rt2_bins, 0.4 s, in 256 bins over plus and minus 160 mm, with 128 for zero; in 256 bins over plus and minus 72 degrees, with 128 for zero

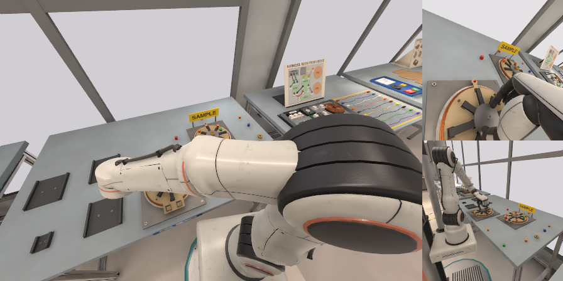R 349 296 57, 0 0 -100, 86 -51 1, 30, tips 22 31 177, 22 101 178, 9 63 90, -14 61 80, -31 59 73. Base. Head -8 47. Camera 19 146 630, 68 -10 -73, -14 -99 0

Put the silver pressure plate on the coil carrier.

0 129 128 133 128 128 128 175 128 110 130 126 146 130 128 127 138 128 125 138 128 126 133 128 128 128 128 128
